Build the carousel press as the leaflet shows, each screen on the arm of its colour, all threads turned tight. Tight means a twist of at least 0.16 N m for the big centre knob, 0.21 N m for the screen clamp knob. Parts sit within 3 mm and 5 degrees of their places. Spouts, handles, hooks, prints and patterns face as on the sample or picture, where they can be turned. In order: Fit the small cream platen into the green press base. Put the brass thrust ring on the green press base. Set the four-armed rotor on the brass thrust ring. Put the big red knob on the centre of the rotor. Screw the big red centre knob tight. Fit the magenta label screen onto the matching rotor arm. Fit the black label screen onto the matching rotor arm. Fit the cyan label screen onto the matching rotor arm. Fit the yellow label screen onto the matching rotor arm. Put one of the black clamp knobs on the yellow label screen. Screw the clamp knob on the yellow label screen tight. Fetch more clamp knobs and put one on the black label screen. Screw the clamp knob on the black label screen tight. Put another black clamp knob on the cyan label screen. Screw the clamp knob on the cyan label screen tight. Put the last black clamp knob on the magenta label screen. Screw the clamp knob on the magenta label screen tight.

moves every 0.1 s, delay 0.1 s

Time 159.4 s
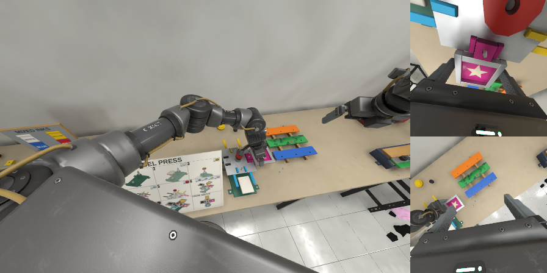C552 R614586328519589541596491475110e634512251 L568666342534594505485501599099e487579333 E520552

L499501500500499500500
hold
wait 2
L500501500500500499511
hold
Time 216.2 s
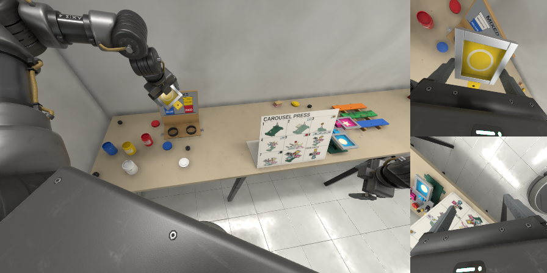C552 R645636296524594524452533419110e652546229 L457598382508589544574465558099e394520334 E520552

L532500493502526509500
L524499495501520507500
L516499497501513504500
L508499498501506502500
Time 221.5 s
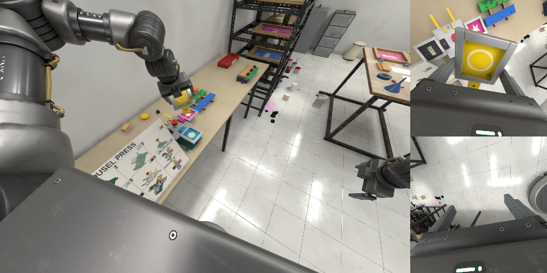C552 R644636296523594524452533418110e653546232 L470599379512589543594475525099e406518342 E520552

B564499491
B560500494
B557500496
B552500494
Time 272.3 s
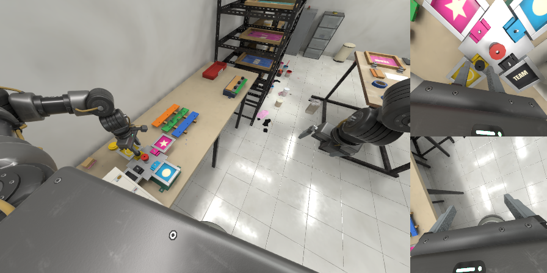C552 R603612326515591539582511444110e636528261 L411649345500600509501509400038e361558313 E520552

R465481520498468489500 L557494516516487498500
R465482518498468489500 L561498514513487496500
R465482515499469489500 L561500510508487494500e553500544
R466482513499471490500 L561500506504488492500e555494540
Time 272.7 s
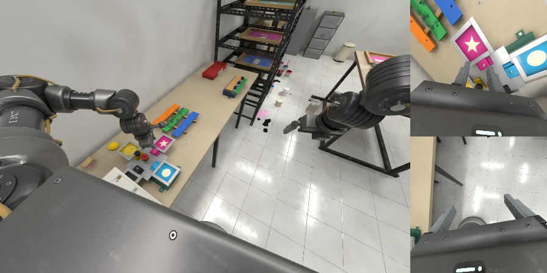C552 R586603334510590543599493491110e626520270 L437647351500596529522529407038e380559332 E520552

R471484509499475492500 L561499502501488491500e556489535
R478488507499481494500 L562499499499489491500e555493530
R488493504500489496500 L563499495498489491500e555498525
L564500491498489491500e557502521
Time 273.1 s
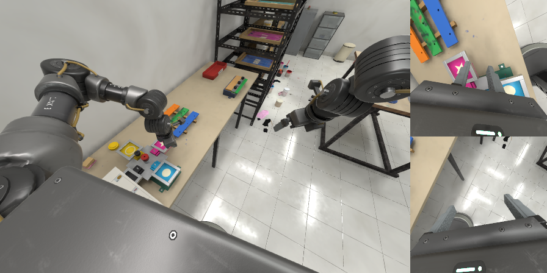C552 R577598337506589544597484519110e620516274 L463646352508595530540525412038e404556345 E520552

L562502485497490491500e555503517
L560504480496490491500
L555509473496489491500
L551513468496489492500
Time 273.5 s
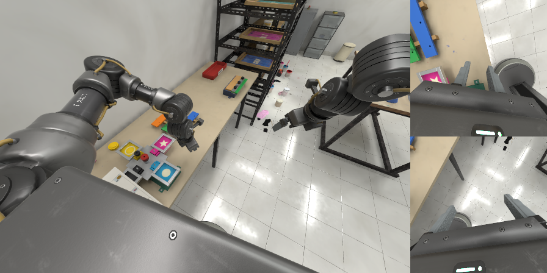C552 R577598337506589545597483519110e619516274 L487648344515595527555515418038e426559350 E520552

L546516465495489492500
L542516464495489493500
L534514469495491494500
L527511476496494495500
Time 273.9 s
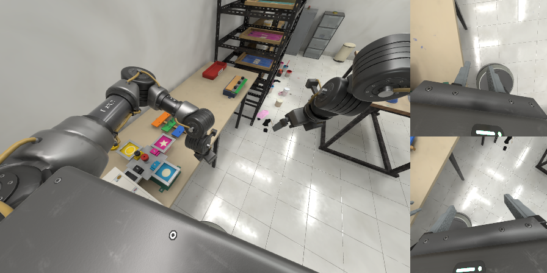C552 R577598337506589545597484519110e620516274 L504655330520595523568504427038e445567349 E520552

L515507486498496497500
hold
hold
hold
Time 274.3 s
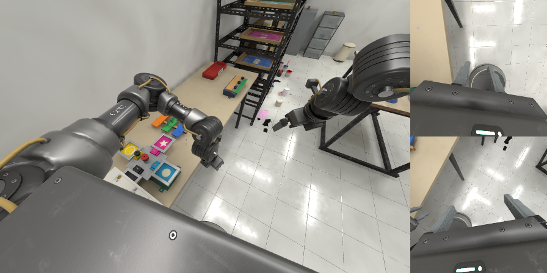C552 R577598337506589545597484519110e620516274 L508656327522595522571501429038e450570349 E520552

hold
B497500501
B489500502
B478500504
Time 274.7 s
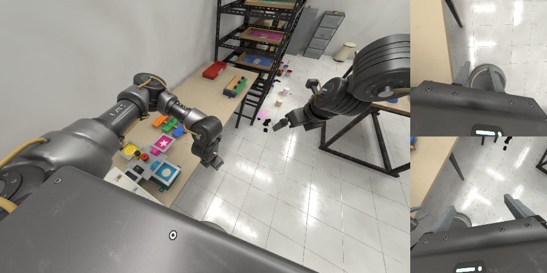C552 R577599337506589544597484519110e619516273 L508657326522595522570501429038e449570347 E520552

B466500507
B455500510
B446499511
B439499513
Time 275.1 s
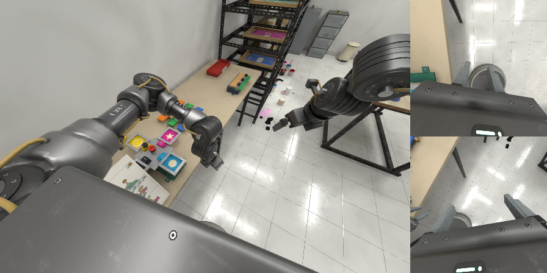C552 R577598337506589544597484519110e620516273 L508657326522595522570501429038e449570348 E520552

B436499512
B433499512
B433499512
B435499512
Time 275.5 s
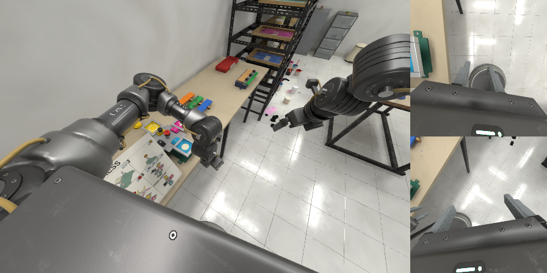C552 R577598337506589544597484519110e620516274 L508656327522595522570501429038e449570348 E520552

B442499510
B448500509
B456500508
B467500507
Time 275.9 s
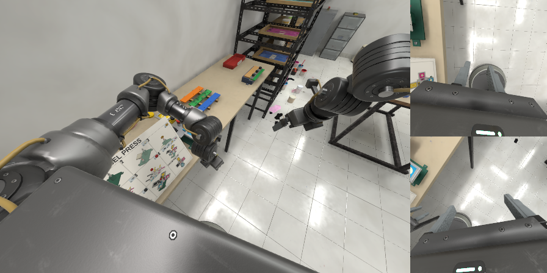C551 R577598338507589545597483519110e621516277 L508656327522595523570501429038e451570352 E520552

B478500506
B490500502
B494500506
B488500517
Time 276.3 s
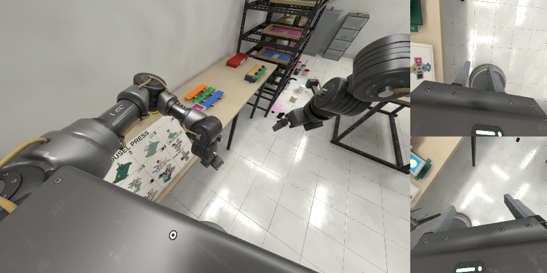C552 R577598337506589545597483519110e620516274 L508656327522595523570501429038e449570349 E520552

B477499532
R496497496 B466498546
R492495494 L494497494 B457498556
B450497564
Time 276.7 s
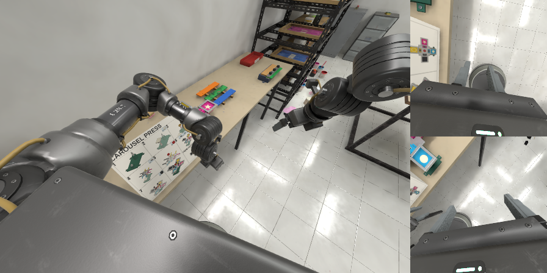C552 R576599337506589544597484519110e619516273 L507657326521595522570501429038e448570347 E520552

B446496571
R501500499 B444496575
L502500501 B443496574
B443496574
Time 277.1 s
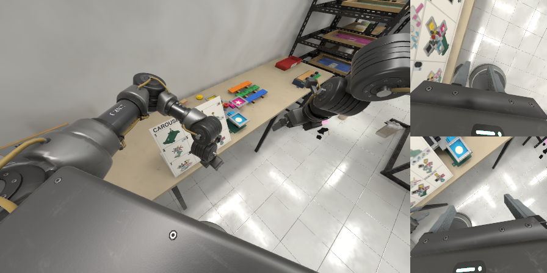C552 R577598338506589544597484519110e619516274 L508657326522595522570501429038e449570348 E520552

B446496571
B451497564
B457497556
B466498544
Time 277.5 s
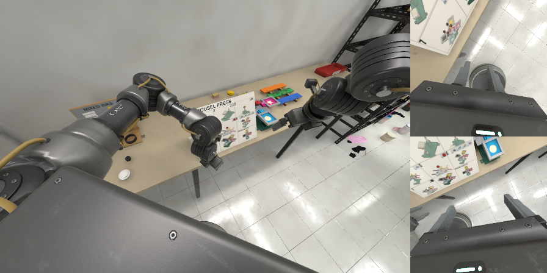C552 R577598338507589545597483519110e622516275 L508656327522595523570501429038e454570352 E520552

R505502502 B475499531
R505502502 B485499517
L503501501 B496499508
R502501501 L503501501 B503499509
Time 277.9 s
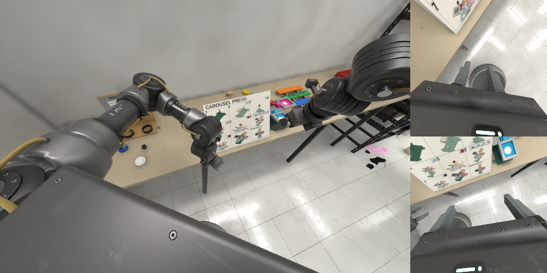C551 R577598338507589545597483519110e620516275 L508656327522595523570501429038e450570350 E520552

B506499518
L500501502 B508500530
L497500501 B511500539
R496499501 B514500547
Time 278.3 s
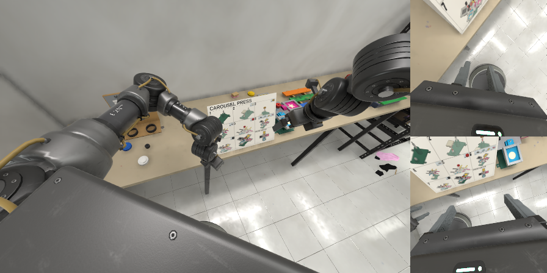C552 R577598337506589545597484519110e619516272 L507656327521595522570501429038e450570349 E520552

B517500555
B519501564
B520501570
B523501576
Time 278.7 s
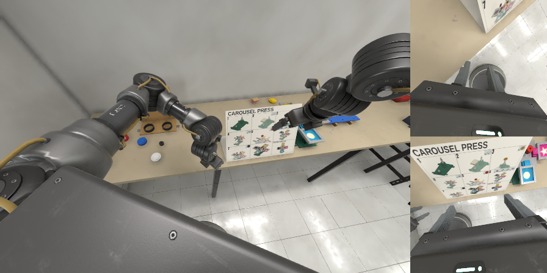C552 R576598338506589545597484519110e619516274 L507656327521595522570501429038e448570349 E520552

L498500500 B524501579
R498499500 B525502584
L498500500 B526502588
R498500501 B526502588
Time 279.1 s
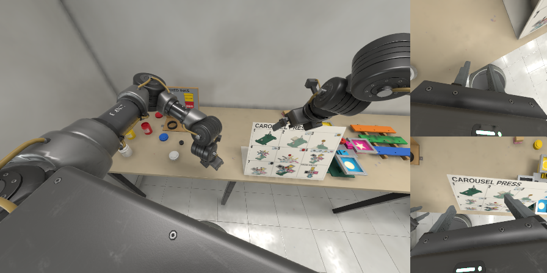C552 R577598338506589545597484519110e620516269 L507656327522595522570501429038e452570349 E520552

B526502588
R499500500500499500500 B526502587
R499499499 B526502584
B525502581
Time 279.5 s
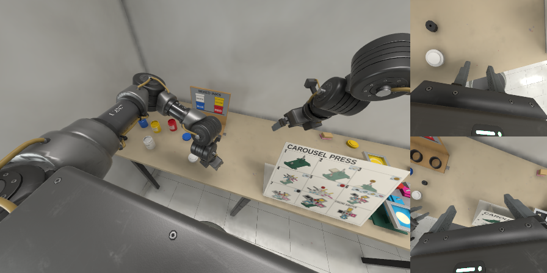C552 R576598338506589545597484520110e620516269 L507656327522595522570501429038e452570348 E520552

B523502575
B520502568
R500499498 L500499499 B518502560
B516501551
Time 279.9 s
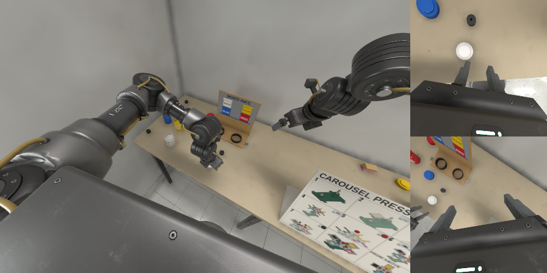C552 R576598338506589544597484520110e619516274 L507656327522595522570501429038e449570348 E520552

R501499498 L501499498 B513501541
B511501533
B508501524
R501500498500501500500 B504501513
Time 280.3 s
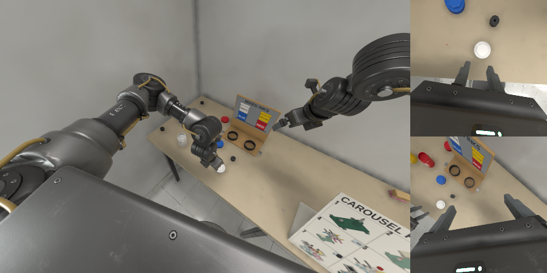C552 R577598338506589545597484520110e620516272 L508656327522595522570501429038e450570348 E520552

L501500499
hold
hold
hold
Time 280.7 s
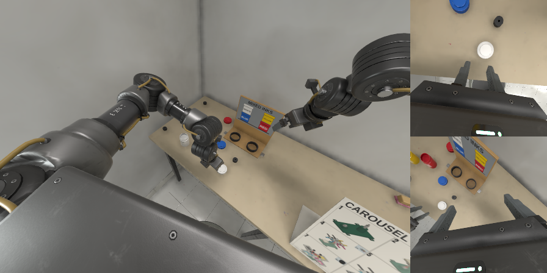C552 R577598337507589544597483519110e620516274 L508656327522595522570501429038e449570349 E520552

L500500501
R500500501
hold
hold
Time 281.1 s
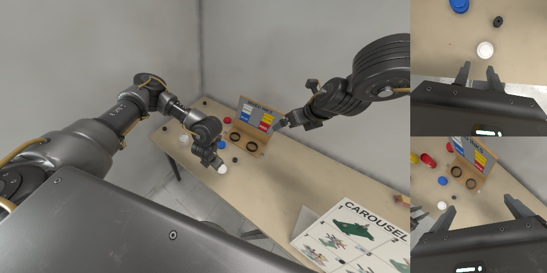C552 R577598337506589544597484519110e620516274 L508656326522595522570501429038e449570348 E520552

hold
hold
R497506501499499500460 L499500504500499500500 B500500500
R492514503499498500460 L496500510500497500500e494492503
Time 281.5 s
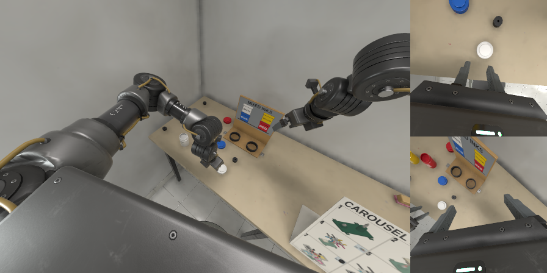C552 R577598337506589544597484519110e620516274 L508656327522595522570501429038e449570349 E520552

R485527504498497500460 L489500519500494500500e486486505
R480538506497495500460 L481499526500491499500e475486505
R474547507496494500473 L471500528499489499500
R471551508496494500500 L465500524499488500500
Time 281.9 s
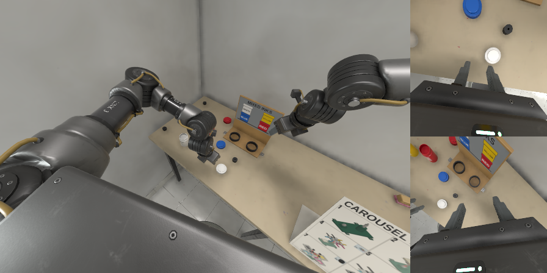C552 R569613340503591541595485526050e615526283 L501656336520595524578500438038e440566350 E520552

R469555508496493500500 L467500516500490500500
R469556507496493500500 L474500508501493500500
R470556507496493500500e473538523 L486500502500496500500
R471555506494493500500
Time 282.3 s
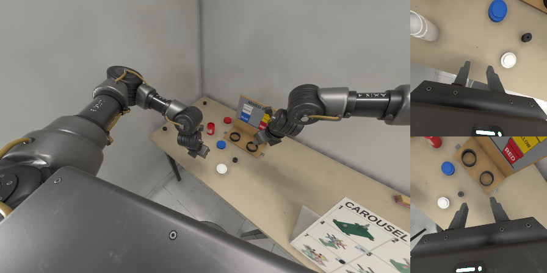C552 R557636343500594535592486536050e605542293 L490656340517595526584500447038e430565350 E520552

R471555506490494500500
R471555505486494499500
R473552503483494498500
R476550501481495498500 L499500500
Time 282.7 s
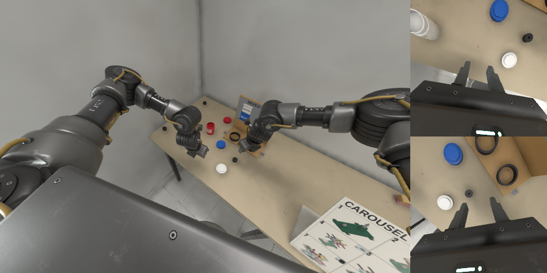C552 R546655345499598520589492545050e593553300 L490656340517595526585500447038e429565350 E520552

R482543500484497499500
R489536500489498499500
R496525500
R500518500
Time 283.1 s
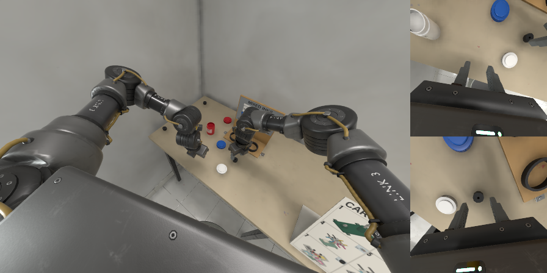C552 R540672345500600500587500550050e573568304 L490656340517595526585500447038e430565350 E520552

R502509500
hold
hold
R499500500
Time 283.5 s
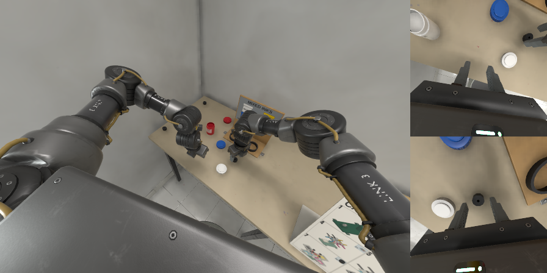C552 R540675345500600500587500550050e570571304 L490656340517595526585500447038e430565350 E520552

hold
R500500500
hold
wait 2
R500501500500498500500
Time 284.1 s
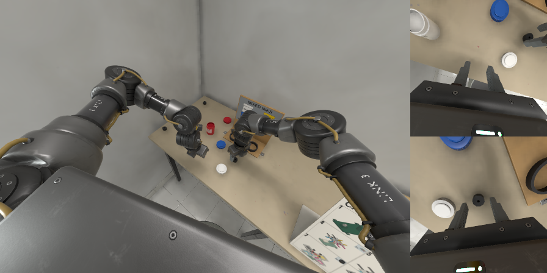C552 R540676345500600500587500550050e570572304 L490656340517595526585500447038e430565350 E520552

R500503500499497501500
R500507500499496501500
R500511499500496500500
R500513499500497500500
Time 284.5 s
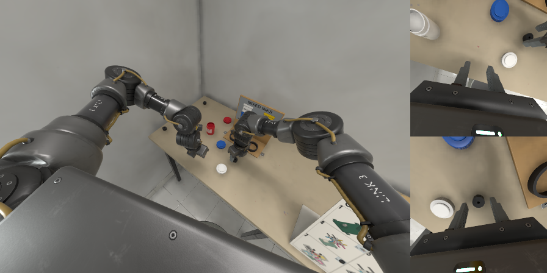C552 R540678345500600500584501554050e569573303 L490656340517595526585500447038e430565350 E520552

R500512500
R501508500
R501505500e499508498
Re501506498
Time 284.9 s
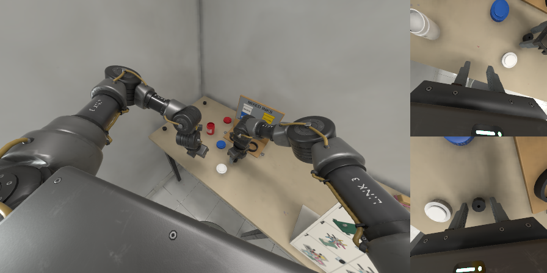C552 R540682345500600499584501555050e568577303 L490656340517595526585500447038e430565350 E520552

hold
R500500499
R500500500500500500460
R500500500500500500460
R500500500500500500460
